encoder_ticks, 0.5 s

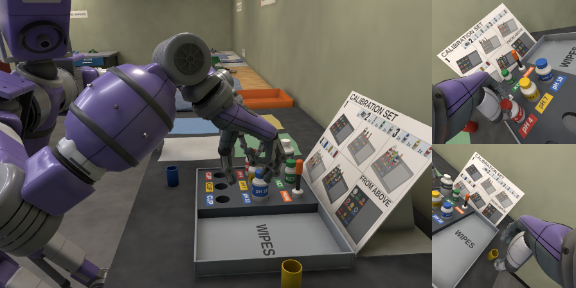R joints 96 59 -34 98 69 -91 17, 561 -323 233, 0 0 -100, 99 17 0, 44, tips 15 17 124, 24 76 125, 6 76 125, -10 40 66. L joints 116 36 -87 91 65 -61 40, 626 85 110, 0 -1 -100, -94 34 0, 20, tips 15 -30 124, 24 -65 125, 6 -64 125, -10 -43 56. Torso joints 390. Base. Camera 493 -816 480, 3 93 -36, 100 -4 -3
3137,2719,1656,3167,2832,1016,2238,44,15,17,124,24,76,125,6,76,125,-10,40,66,3369,2462,1062,3081,2789,1355,2503,20,15,-30,124,24,-65,125,6,-64,125,-10,-43,56,390,0,0,2048

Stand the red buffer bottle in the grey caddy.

3137,2718,1656,3167,2832,1016,2237,43,15,17,124,24,75,125,6,77,125,-10,40,66,3368,2462,1062,3080,2787,1356,2504,23,15,-29,124,24,-67,126,6,-66,125,-10,-43,56,390,0,0,2048
